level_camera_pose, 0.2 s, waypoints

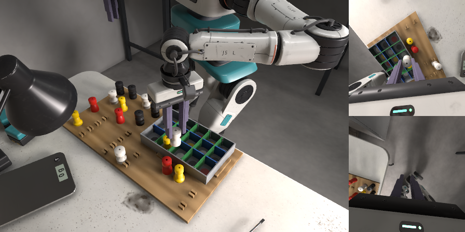R -264 459 1111, 0 100 0, 46 0 89, 24. L -1 530 506, 0 100 -1, -88 -1 -47, 31. Base. Camera 669, -1 68 73, 100 1 0
R434615528500600500546500589024 L500632377500600499412499453031 B500500500

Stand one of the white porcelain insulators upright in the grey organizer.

L503634378500600500412500453000
